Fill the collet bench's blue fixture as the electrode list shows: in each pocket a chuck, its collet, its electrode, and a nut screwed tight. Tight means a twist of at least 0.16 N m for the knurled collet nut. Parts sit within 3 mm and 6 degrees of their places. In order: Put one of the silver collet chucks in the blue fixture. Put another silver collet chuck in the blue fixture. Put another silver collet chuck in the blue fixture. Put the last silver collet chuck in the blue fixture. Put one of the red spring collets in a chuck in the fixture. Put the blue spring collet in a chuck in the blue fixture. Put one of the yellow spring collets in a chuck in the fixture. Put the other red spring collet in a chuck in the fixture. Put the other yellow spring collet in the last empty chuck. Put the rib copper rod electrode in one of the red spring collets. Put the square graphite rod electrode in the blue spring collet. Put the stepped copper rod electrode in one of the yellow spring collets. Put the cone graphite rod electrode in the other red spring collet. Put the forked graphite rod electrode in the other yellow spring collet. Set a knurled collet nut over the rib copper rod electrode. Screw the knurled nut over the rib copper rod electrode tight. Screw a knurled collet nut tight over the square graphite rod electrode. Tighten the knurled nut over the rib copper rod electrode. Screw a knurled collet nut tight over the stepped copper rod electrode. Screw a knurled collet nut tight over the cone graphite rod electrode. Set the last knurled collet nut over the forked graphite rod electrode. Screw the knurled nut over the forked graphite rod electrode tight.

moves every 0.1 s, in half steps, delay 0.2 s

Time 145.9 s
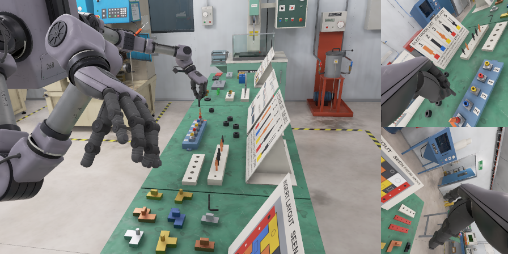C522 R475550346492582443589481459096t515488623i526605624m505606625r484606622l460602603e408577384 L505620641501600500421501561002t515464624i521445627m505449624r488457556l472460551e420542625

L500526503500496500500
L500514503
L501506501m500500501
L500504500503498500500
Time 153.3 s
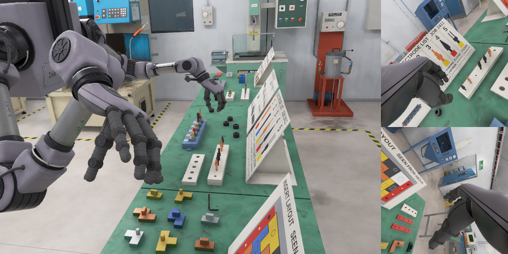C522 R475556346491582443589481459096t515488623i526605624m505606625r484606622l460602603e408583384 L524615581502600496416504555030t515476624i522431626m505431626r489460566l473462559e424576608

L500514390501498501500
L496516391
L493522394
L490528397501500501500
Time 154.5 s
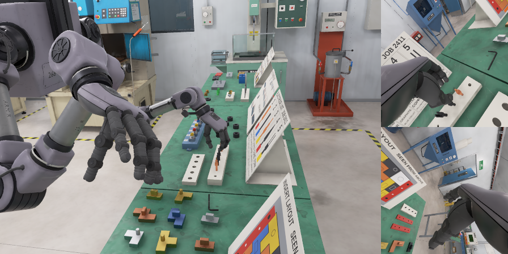C522 R475556346492582443589481459096t515488623i526605624m505606625r484606622l460602603e408583384 L520637523500600499414500552030t515476624i522431626m505431626r489460566l473462559e422604540

L499514499
hold
hold
hold
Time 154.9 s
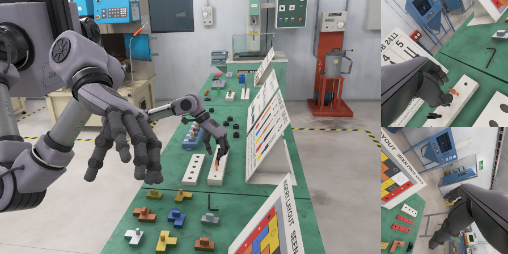C522 R475556346492582443589481459096t515488623i526605624m505606625r484606622l460602603e408583384 L519640522500600499414500552030t515476624i522431626m505431626r489460566l473462559e420604539

hold
L503510500
L503520500501500501500
L503530500
L503536500t500498500i500503500m500502500
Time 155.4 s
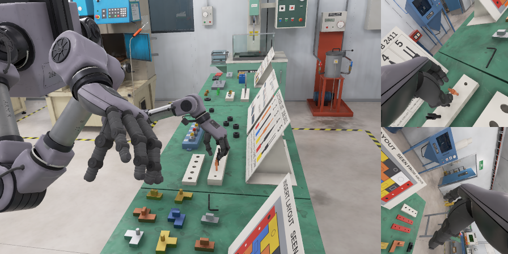C522 R475556346492582443589481459096t515488623i526605624m505606625r484606622l460602603e408583384 L520643523500600500414500552030t515476624i522431626m505431626r489460566l473462559e421604539

L500536500501500499500t500495500i499506500m500506500
L500532500
L500522500t500495500i499506500m500506500
L500512500t500496500i499506500m500506500
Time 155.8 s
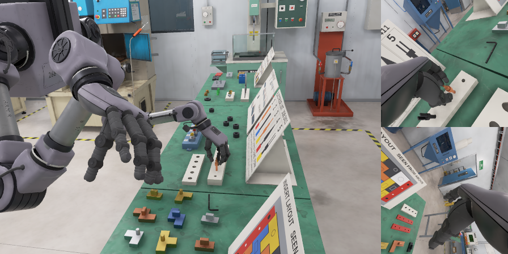C522 R475556346491582443589481459096t515488623i526605624m505606625r484606622l460602603e408583384 L520650522500600501414500552022t515472624i522436626m505435626r489460566l473462559e420604539

L500506500t500496500i499506500m500506500
Lt500496500i499506500m500506500
Lt500496500i499507500m500506500
Lt500499500i500504500m500506500
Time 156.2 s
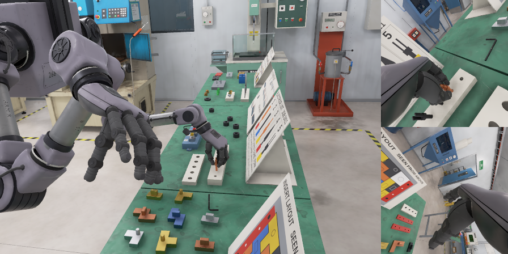C522 R475556346492582443589481459096t515488623i526605624m505606625r484606622l460602603e408583384 L520652522500600501414500552011t515468624i521442626m505442626r489460566l473462559e420604539

Lt500498499i500504499m500501499
Lt501492498i500505498m500502498r500500499
Lt501485496i499507497m500503497r500500497l500500498
Lt502483495i499508497m500506497
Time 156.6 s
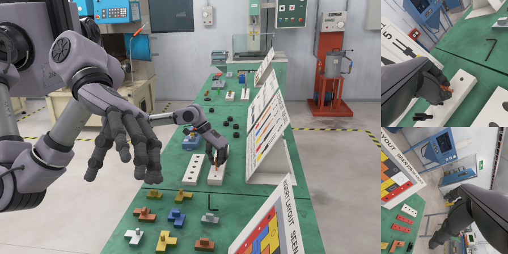C522 R475556346492582443589481459096t515488623i526605624m505606625r484606622l460602603e408583384 L520652522500600500414500552008t515468625i521445626m505445625r489460566l473462559e420604539

Li499509496r500500497l500500497
Lt502487496m500505498r500500497
Lt502490497i499509497m500504499l500500498
Lr500500497l500500498
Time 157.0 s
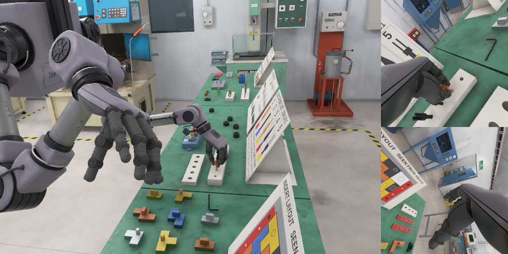C522 R475556346492582443589481459096t515488623i526605624m505606625r484606622l460602603e408583384 L520652522500600500414500552006t515466624i521444626m505446625r489460562l473462556e420604539

L500498500r500499497l500500498
L500484500t501489497l500499498
L500466500r500499497l500499498
L501444501
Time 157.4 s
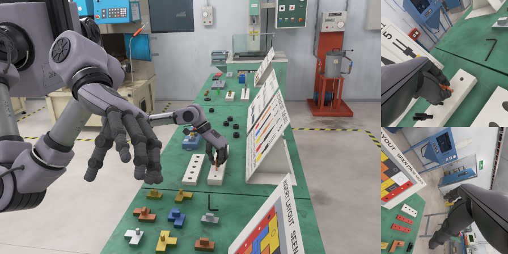C522 R475556346492582443589481459096t515488623i526605624m505606625r484606622l460602603e408583384 L520650522500600501414500552006t515466624i521444626m505447625r488459559l473462554e420604539

L503424506500502500500i499508497r500499498l500499498
L511410517500504500500
L518402530500506500500t502486496i499509497m500504498r500499499
L527406547t502485495i499510496l500499499
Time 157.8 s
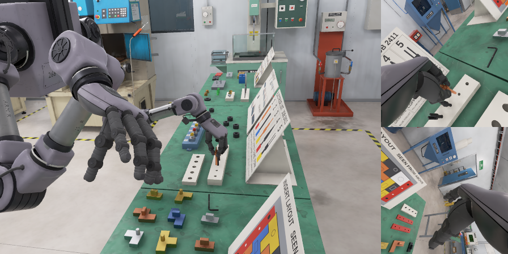C522 R475556345492582443589481459096t515488623i526605624m505606625r484606622l460602603e408583384 L521635524501600500415500553006t515467625i521444626m505446625r488458556l472461552e423604540

L531412559500504503500t502484495m500505497
L537424571500506503500t502487496m500504498
L540430579500506500500t502488496i499509497m500503498
L540442585500504500500t502489497i499508497m500503499
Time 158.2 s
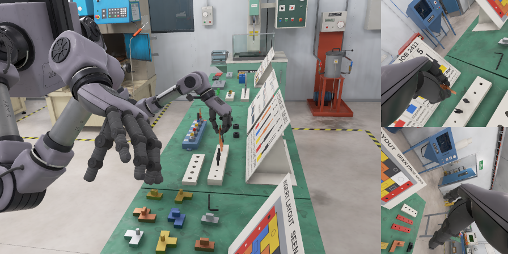C522 R475556346492582443589481459096t515488623i526605624m505606625r484606622l460602603e408583384 L527617536500600501417500556006t515466624i521444626m505447625r488457556l472460551e435599554

L538448592500504500500
L537456596500506500500i499509497
L530462600500506500500t501487496i499510497m500504498
L520470602500504500500t502485495i499510496m500505498
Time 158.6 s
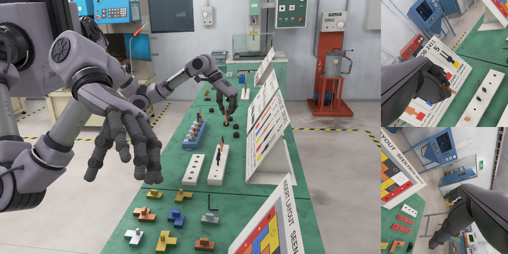C522 R475556346492582443589481460096t515488623i526605624m505606625r484606622l460602603e408583384 L536605555500600501419499559006t515466624i521444626m505446625r488457556l472460551e444589575

L510476606499504499500i499511496
L497484607500504500500
L484490606500504500500t502485495
L469498602500504500500
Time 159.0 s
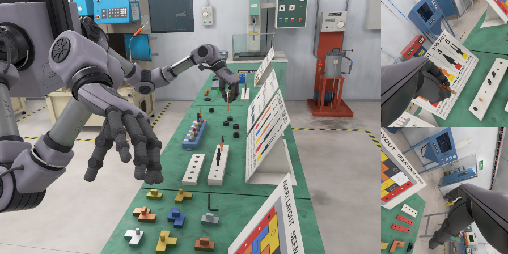C522 R475556346492582443589481460096t515488623i526605624m505606625r484606622l460602603e408583384 L538600578500600501421499562006t515466624i521444626m505446625r488457556l472460551e444577594

L456504600500506500500
L445512595499506499500t502487496i499510496m500504498
L438518588499504499500t502489496m500503498
L431524581500504500500t502487496m500504498
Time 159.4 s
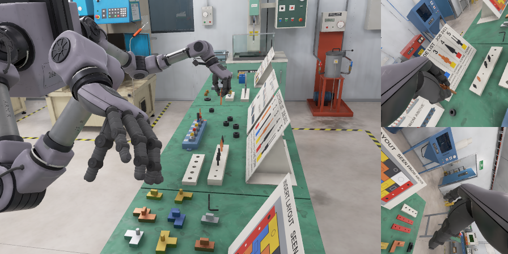C522 R475556346492582443589481460096t515488623i526605624m505606625r484606622l460602603e408583384 L529601599500600501424500565006t515466624i521444626m505446625r488457556l472460551e432562614

L431528572499506501500t502486495
L442530558t502484495i499510496
L451530547500502500500
L455530540500504500500t502485495i499511496m500505498
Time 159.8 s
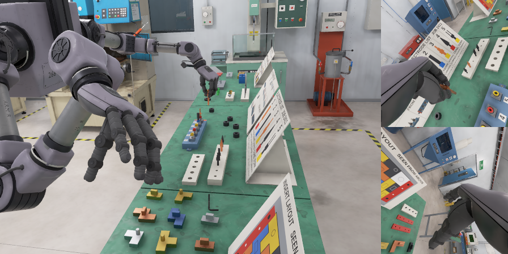C522 R475556346492582443589481459096t515488623i526605624m505606625r484606622l460602603e408583384 L515607615500600500426500567006t515466624i521444626m505446625r488457556l472460551e422535628

L456540541
L456554538499504501500
L459560533499504501500t501488497i499510497m500503499
L472556520500504500500t501489497
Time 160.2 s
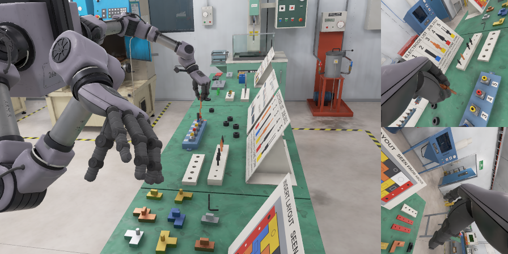C522 R475556346492582443589481459096t515488623i526605624m505606625r484606622l460602603e408583384 L506616624500600501428500569006t515466624i521444626m505446625r488457556l472460551e425522628

L487544510501504501500t501490497i499509497
L494532503t502489497
L499516501500502500500
L501508501
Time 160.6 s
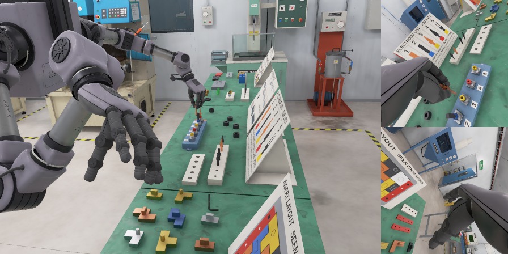C522 R475556345492582443589481459096t515488623i526605624m505606625r484606622l460602603e408583384 L502626627500600500430499571006t515466624i521444626m505446626r488457556l472460551e418539628

hold
hold
L500500500
hold
